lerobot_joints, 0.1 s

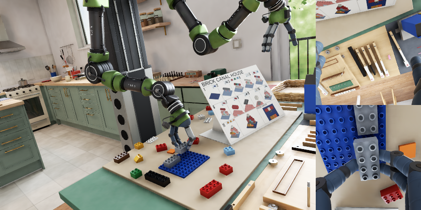R joints -12 -23 102 -13 -43 -159, 358 -178 66, -4 0 -100, -100 4 4, 25, tips 0 -21 144, 12 21 146, -12 21 146. L joints -5 24 102 -38 -105 -130, 601 240 379, 0 0 -100, 47 88 0, 126, tips 0 75 145, 12 -74 147, -12 -74 147. Torso joints 813. Base. Camera 917 -806 467, -70 67 -25, 71 68 -17
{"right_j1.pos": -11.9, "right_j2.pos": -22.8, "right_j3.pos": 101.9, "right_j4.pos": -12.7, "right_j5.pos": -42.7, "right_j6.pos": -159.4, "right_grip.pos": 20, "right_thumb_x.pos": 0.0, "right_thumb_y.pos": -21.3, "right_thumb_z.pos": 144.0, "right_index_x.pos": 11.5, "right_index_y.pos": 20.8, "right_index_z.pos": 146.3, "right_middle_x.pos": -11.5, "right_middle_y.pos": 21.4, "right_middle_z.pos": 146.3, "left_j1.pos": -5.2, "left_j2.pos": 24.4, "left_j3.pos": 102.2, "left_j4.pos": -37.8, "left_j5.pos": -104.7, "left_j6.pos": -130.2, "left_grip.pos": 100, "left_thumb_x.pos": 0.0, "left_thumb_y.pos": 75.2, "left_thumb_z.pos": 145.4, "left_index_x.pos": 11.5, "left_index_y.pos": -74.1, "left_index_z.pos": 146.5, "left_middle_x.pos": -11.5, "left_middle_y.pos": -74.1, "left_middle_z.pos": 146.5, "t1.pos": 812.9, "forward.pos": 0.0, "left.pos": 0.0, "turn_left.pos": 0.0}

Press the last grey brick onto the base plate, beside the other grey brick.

{"right_j1.pos": -12.0, "right_j2.pos": -22.9, "right_j3.pos": 101.8, "right_j4.pos": -13.1, "right_j5.pos": -42.7, "right_j6.pos": -158.8, "right_grip.pos": 8, "right_thumb_x.pos": 0.0, "right_thumb_y.pos": 1.0, "right_thumb_z.pos": 134.6, "right_index_x.pos": 11.5, "right_index_y.pos": 0.1, "right_index_z.pos": 138.7, "right_middle_x.pos": -11.5, "right_middle_y.pos": 2.6, "right_middle_z.pos": 139.1, "left_j1.pos": -5.2, "left_j2.pos": 24.4, "left_j3.pos": 102.3, "left_j4.pos": -37.8, "left_j5.pos": -104.7, "left_j6.pos": -130.2, "left_grip.pos": 100, "left_thumb_x.pos": 0.0, "left_thumb_y.pos": 75.2, "left_thumb_z.pos": 145.4, "left_index_x.pos": 11.5, "left_index_y.pos": -74.1, "left_index_z.pos": 146.5, "left_middle_x.pos": -11.5, "left_middle_y.pos": -74.1, "left_middle_z.pos": 146.5, "t1.pos": 812.9, "forward.pos": 0.1, "left.pos": -0.1, "turn_left.pos": 0.0}
